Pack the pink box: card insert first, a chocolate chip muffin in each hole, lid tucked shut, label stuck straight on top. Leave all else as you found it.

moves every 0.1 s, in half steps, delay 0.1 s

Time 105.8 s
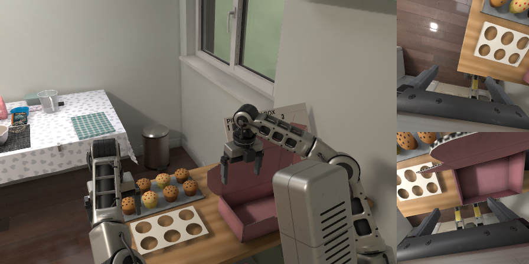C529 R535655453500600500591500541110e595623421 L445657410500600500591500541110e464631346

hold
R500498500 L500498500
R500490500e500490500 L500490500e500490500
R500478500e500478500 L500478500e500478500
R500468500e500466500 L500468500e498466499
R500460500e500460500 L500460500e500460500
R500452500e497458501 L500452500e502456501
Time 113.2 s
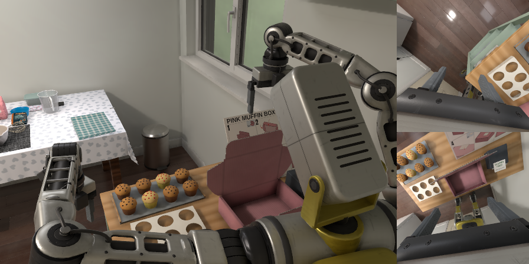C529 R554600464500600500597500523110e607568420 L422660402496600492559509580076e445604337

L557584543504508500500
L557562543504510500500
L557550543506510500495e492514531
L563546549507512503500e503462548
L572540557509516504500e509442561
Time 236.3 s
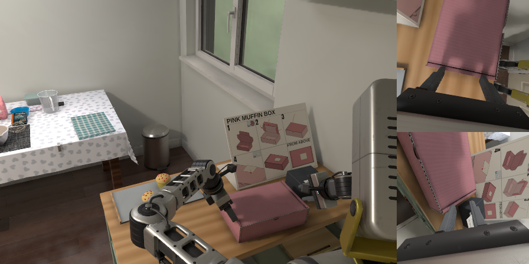C529 R592679465474567570477426563032e677631416 L528690453541590515535500406080e473633381

hold
hold
hold
Re502516498
Re501534496
Re506550490
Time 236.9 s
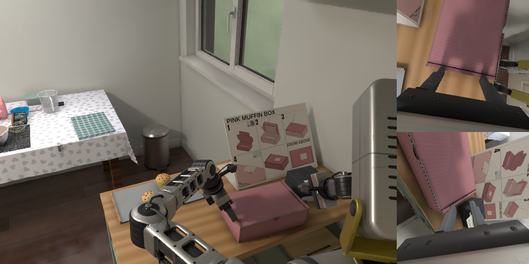C529 R592679465474567570477426563032e677632416 L528690453541590515535500406080e473633381

Re504554489
R499500504e500550490
Re498550490
Re496552489
Re493554487
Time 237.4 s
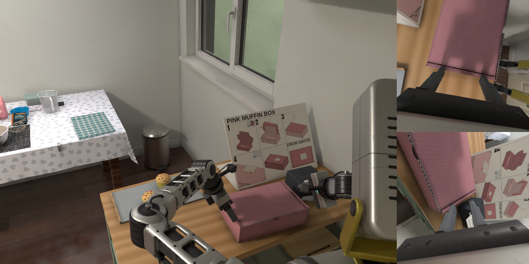C529 R592679465474567569476426563032e677645414 L528690453541590515535500406080e473633381

Re491554486
Re488556484
Re484556483
Re479560480
Re475560479
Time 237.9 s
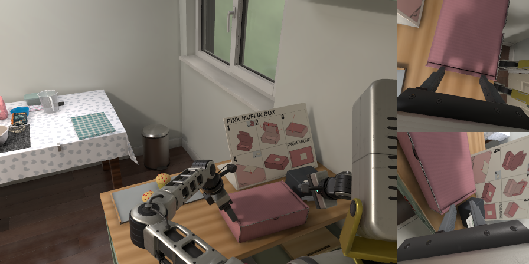C529 R592679465474567569476426563032e674660410 L528690453541590515535500406080e473633381

Re475554479
hold
hold
hold
R515502511
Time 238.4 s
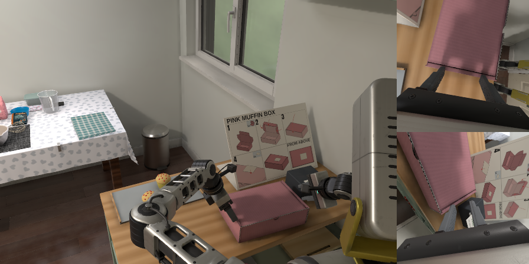C529 R592679465474567569476426563032e669669406 L528690453541590515535500406080e473633381

R534502523500502500500
R557506539502502502500
R572510550507502503500
R574516548518502506500
R563518538526502509500
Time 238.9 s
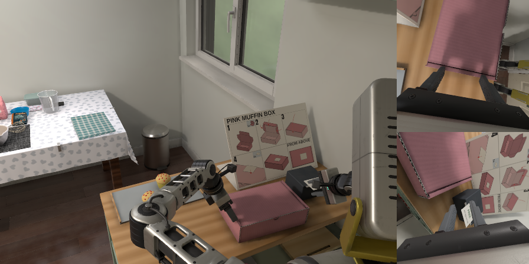C529 R605680473474564573479423560032e678666402 L528690453541590515535500406080e473633381

R542516524524500509500
R521510514518500506500
R508506509509500502500
R503504503
hold
